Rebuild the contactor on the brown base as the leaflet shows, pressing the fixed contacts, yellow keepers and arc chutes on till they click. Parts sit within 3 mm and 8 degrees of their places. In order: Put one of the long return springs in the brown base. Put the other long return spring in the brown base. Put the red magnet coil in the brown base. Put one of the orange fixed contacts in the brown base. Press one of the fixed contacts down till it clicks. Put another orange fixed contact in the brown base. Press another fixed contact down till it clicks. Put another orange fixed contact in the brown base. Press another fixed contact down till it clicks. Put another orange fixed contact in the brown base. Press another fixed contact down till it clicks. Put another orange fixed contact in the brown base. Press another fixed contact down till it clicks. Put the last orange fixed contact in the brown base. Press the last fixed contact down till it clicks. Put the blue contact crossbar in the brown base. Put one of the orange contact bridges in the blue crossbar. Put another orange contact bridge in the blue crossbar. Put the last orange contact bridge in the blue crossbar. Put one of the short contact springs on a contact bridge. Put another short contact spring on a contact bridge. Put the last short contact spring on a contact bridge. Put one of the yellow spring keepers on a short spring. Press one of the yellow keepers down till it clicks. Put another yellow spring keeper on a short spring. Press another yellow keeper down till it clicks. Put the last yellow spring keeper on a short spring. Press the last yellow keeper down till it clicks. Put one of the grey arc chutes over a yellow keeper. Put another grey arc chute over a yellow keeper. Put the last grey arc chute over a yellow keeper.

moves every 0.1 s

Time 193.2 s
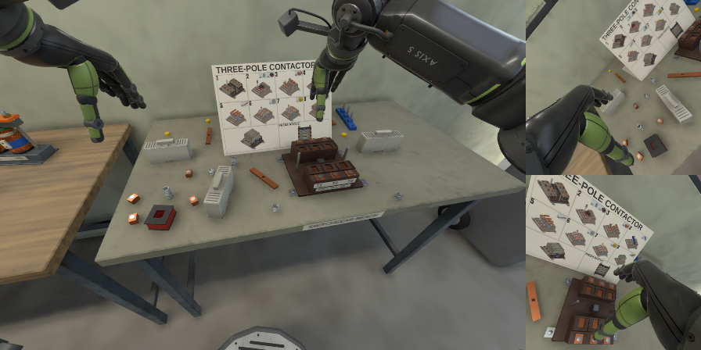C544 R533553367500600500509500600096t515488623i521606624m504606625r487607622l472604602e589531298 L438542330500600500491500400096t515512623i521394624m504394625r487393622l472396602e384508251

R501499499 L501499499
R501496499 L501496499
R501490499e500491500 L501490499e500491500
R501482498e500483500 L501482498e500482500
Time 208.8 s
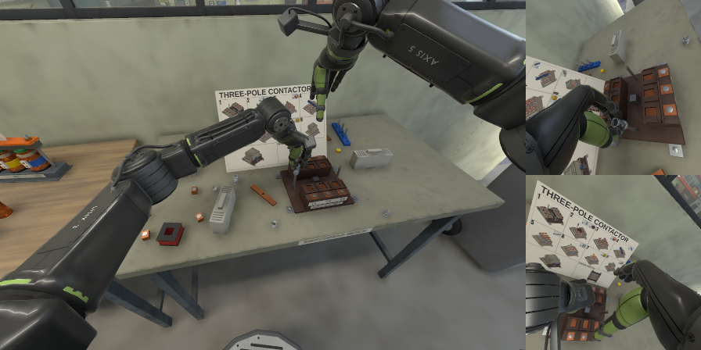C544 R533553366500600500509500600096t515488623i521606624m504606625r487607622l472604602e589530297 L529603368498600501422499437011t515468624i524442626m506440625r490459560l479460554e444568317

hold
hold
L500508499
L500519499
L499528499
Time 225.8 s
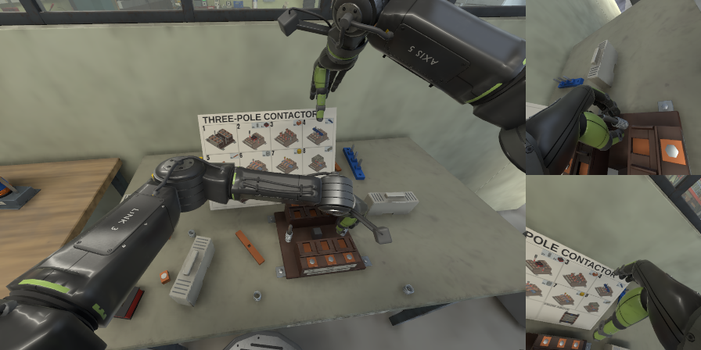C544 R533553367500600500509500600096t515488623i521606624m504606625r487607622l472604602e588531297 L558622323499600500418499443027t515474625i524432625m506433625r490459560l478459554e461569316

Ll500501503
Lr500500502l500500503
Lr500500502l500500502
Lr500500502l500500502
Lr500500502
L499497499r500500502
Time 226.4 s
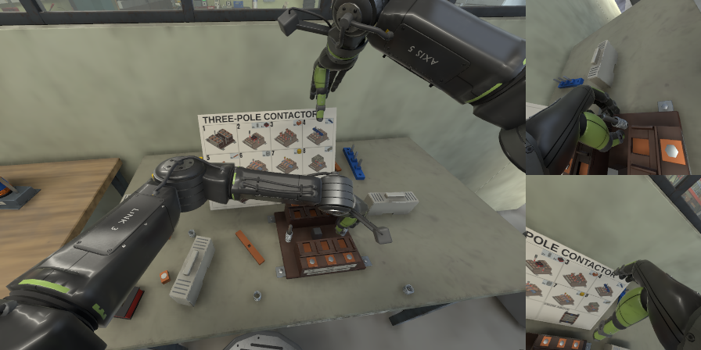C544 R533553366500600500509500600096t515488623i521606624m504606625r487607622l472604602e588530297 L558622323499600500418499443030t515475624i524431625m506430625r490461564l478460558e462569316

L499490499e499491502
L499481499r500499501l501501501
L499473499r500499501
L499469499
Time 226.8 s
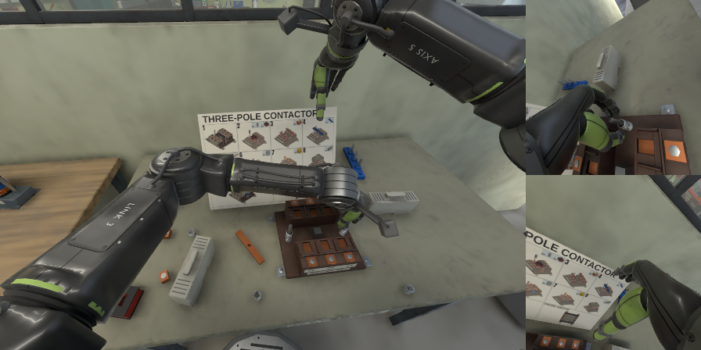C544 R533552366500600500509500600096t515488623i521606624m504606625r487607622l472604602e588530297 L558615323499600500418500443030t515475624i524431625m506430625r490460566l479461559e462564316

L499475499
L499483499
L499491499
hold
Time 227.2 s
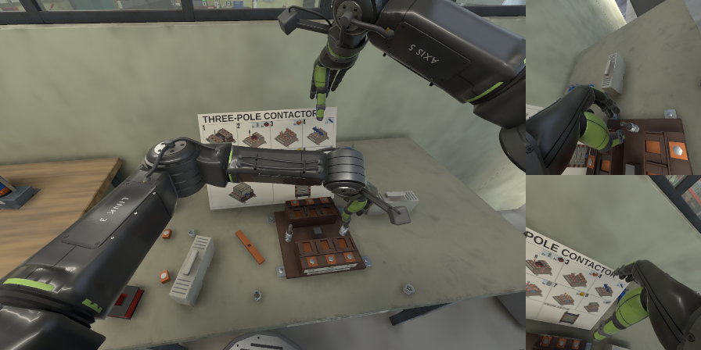C544 R533552367500600500509500600096t515488623i521606624m504606625r487607622l472604602e588530297 L558607324499600500418499443030t515475624i524431625m506430625r490460566l479461559e462560317

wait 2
Lt500504501i500494501m499504498
Lt500515502i498482502m499516487
Lt500527500i494472500m499526467
Lt501529498i494475498m500518462
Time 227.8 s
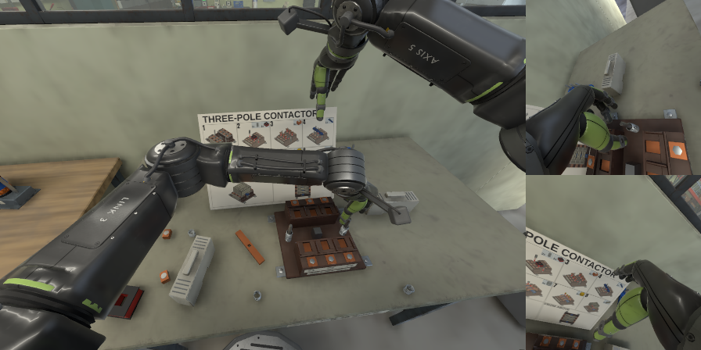C544 R533552366500600500509500600096t515488623i521606624m504606625r487607622l472604602e588530297 L558607324499600500418499443045t515491626i521412627m505449608r490460566l479461559e462560317

Lt500522497i494482496m501507471
Lm501502486
Lt500504499m501502493
Lm500500495
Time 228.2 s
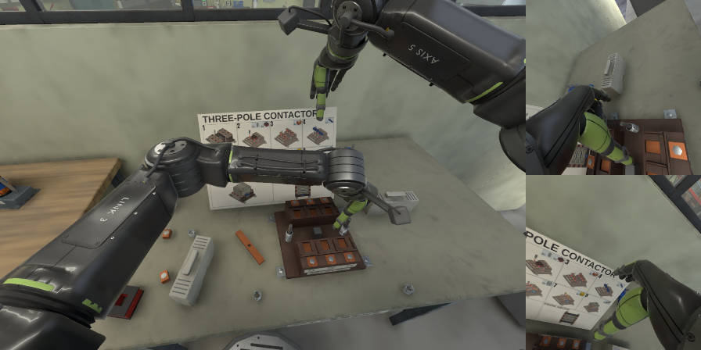C544 R533552366500600500509500600096t515488623i521606624m504606625r487607622l472604602e588530297 L558607323499600500418499443071t515512623i515394624m506457578r490460566l479461559e462560317

hold
Lm500499498
hold
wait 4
L486497497501506500500t500496501i500508502
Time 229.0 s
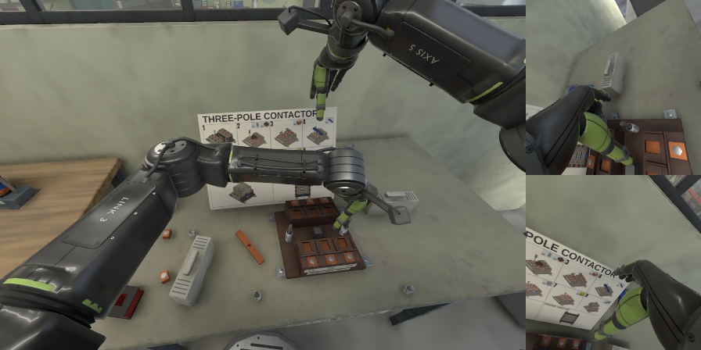C544 R533552366500600500509500600096t515488623i521606624m504606625r487607622l472604602e588530297 L558607324499600500418499443072t515512623i515394624m506456574r490460566l479461559e462560317

L471496494502513500500t500489501i500511502
L457495492502519500500t500487501i500509501e453499504
L447495490502523500500t500494500i500505500e442497501
L443494489502525500500t500495500i500505500e438498496
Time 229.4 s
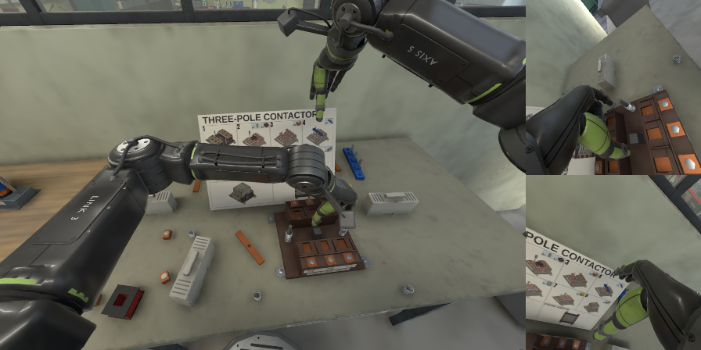C544 R533553366500600500509500600096t515488623i521606624m504606625r487607622l472604602e588531297 L541606321500600504406501466054t515500624i515406625m506456574r490460566l479461559e442560318

L443494489502526500500t500496500e440499491
L445494489502526500500t500492501i500507501m500500497r500500497l500500498
L444495488502526501500t500497500i500503500m500500499r499500500l501500500
L444494488502526501500t500501500i500499500m500500501r500500501l500500501
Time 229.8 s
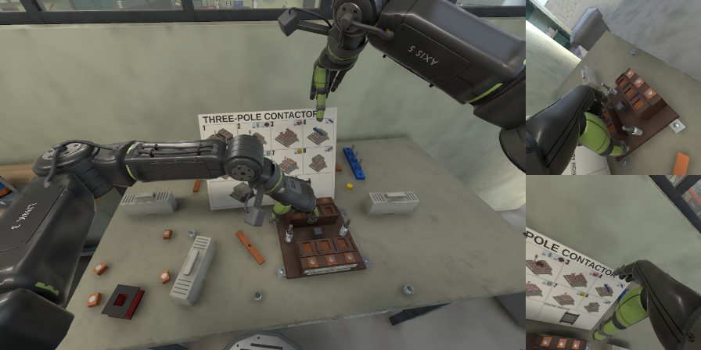C544 R533553366500600500509500600096t515488623i521606624m504606625r487607622l472604602e589530297 L517603316502600508400502505044t515494625i515413626m506456572r490460565l479461558e417560313

L444496488502526500500l500500501
L444498486502526500500
L445500484502526500500
L445502483502526500500e464502470
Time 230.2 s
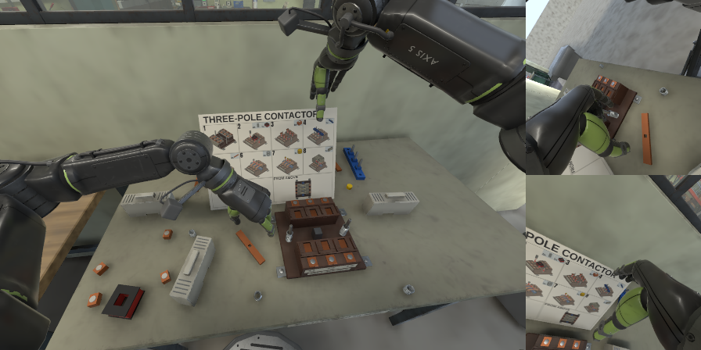C544 R533553367500600500509500600096t515488623i521606624m504606625r487607622l472604602e589530297 L492603311507599511410501543048t515496625i515410626m506456574r490460566l479461560e397562300

L446503482501526499500e467500469
L447505480501527499500
L447507478501527499500
L448508478501526499500
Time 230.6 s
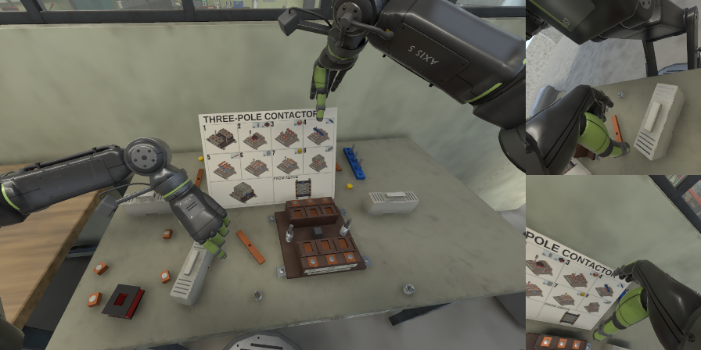C544 R533552367500600500509500600096t515488623i521606624m504606625r487607622l472604602e589530298 L469605302513599510433502575048t515496625i515410626m506456574r490460566l479461560e383562285

L449510477501526499500
L449511476501526499500
L450510476500526498500
L450510476500526498500
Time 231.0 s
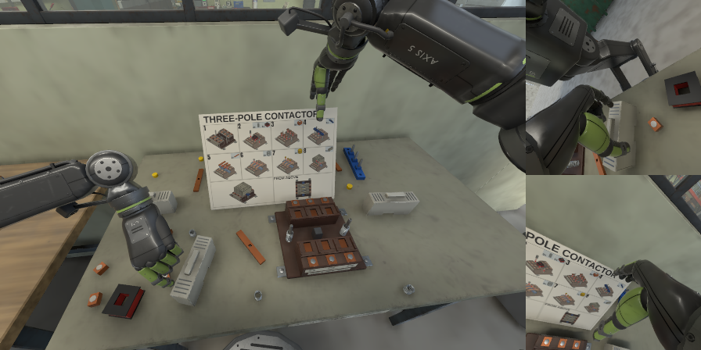C544 R533552367500600500509500600096t515488623i521606624m504606625r487607622l472604602e589530298 L447610292520598505467502594048t515496625i515410626m506456574r490460566l479461560e374561270

L450511476501526499500
L453510477501525499500
L458509480500522499500
L470508485500516500500
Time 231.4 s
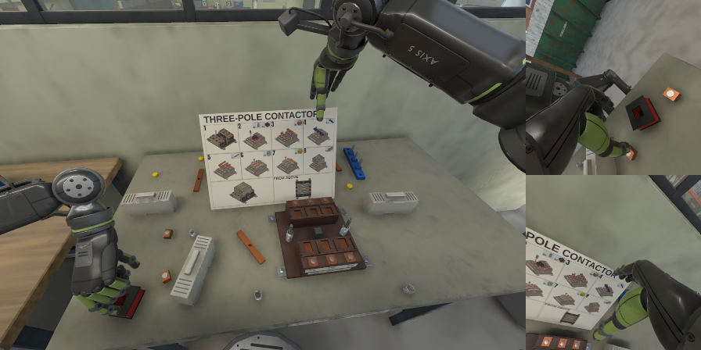C544 R533552367500600500509500600096t515488623i521606624m504606625r487607622l472604602e589531298 L426614283525597499503500600048t515496625i515410626m506456574r490460566l479461560e369557256

L482508491500510500500
L492505495500505500500
hold
hold
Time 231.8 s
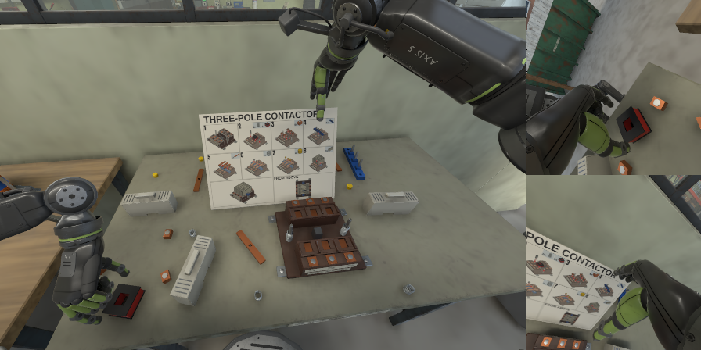C544 R534553367500600500509500600096t515488623i521606624m504606625r487607622l472604602e589531298 L421617280525597497512500599048t515496625i515410626m506456574r490460566l479461560e369555252

hold
hold
hold
L502499499
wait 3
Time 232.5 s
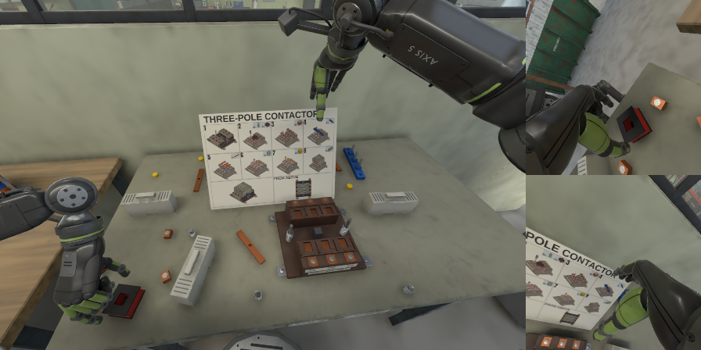C544 R533552367500600500509500600096t515488623i521606624m504606625r487607622l472604602e589531298 L422617280525597497512500599048t515496625i515410626m506456574r490460566l479461560e369556253

L501508500t500499500i500501500
L502517501t500494500i500505500m500500497r500500498l500500498
L502519500t500499500i500501500m500500499r499500500l501500500
L501517500t500495500i500505500m500500499r500500498l500500499
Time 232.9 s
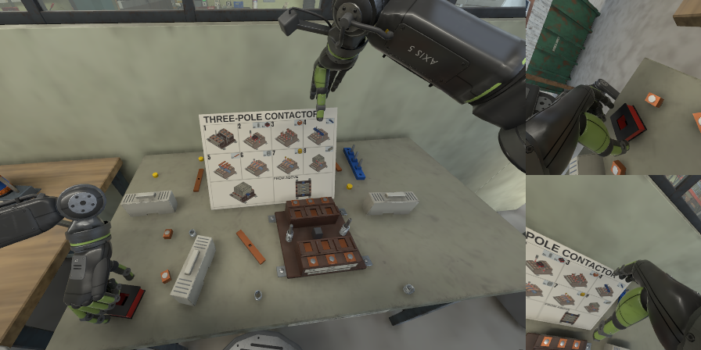C544 R533552367500600500509500600096t515488623i521606624m504606625r487607622l472604602e589531298 L422623281525597497512500599043t515493625i515413626m506456573r490460565l479461559e369557254

L501513499t500502500i500499500m500500502r500500501l500500501
L501509499
hold
L501500499
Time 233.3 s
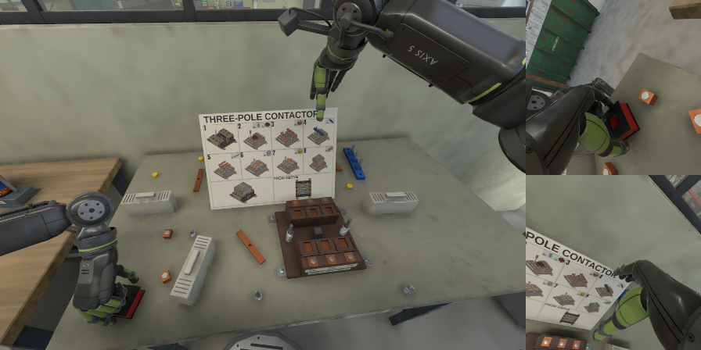C544 R533552367500600500509500600096t515488623i521606624m504606625r487607622l472604602e589531298 L422628281525597497512500599045t515494625i515412626m506456574r490460566l479461559e369558256

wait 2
Lt500497500i500503500
hold
Lt500497500i500503500
Lt500497500i500503500
Lt500497500i500503500
Lt500497500i500504500
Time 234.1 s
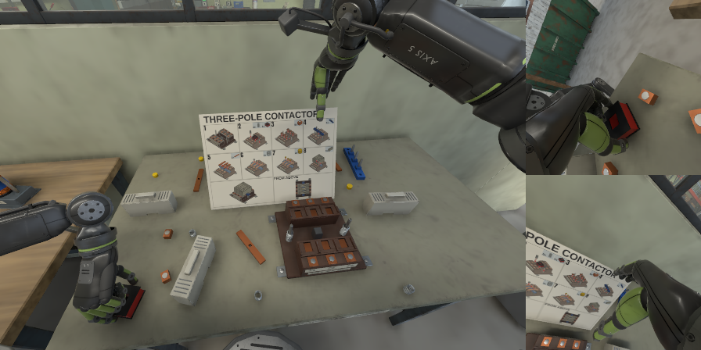C544 R533552367500600500509500600096t515488623i521606624m504606625r487607622l472604602e589531298 L422627281525597497512500599037t515489625i515418626m506456574r490460566l479461560e369558256

Lt500497500i500504500
Lt500497500i500499500
Lt500497500
Lt500497500
Lt500496500
Li500504500
Lt501490499i501512499m500500497r500500498l500500498
Lt501482497i501519497r500500497l501500497
Lt501481496i501519497m500500497r500500497
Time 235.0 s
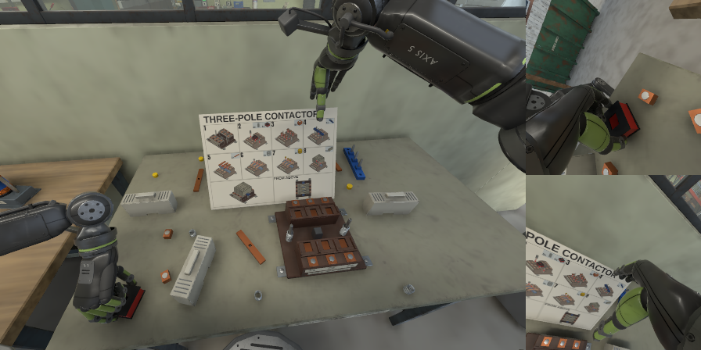C544 R533552367500600500509500600096t515488623i521606624m504606625r487607622l472604602e589531298 L422628281525597497512500599031t515484625i515420625m506456572r490460564l479461557e369558256

Lt501478496i502521497m500500497r500500497l501499497
Lm500500497r500500497
Lm500500497r500500497l500500498
Lm500500497r500500497l500500498
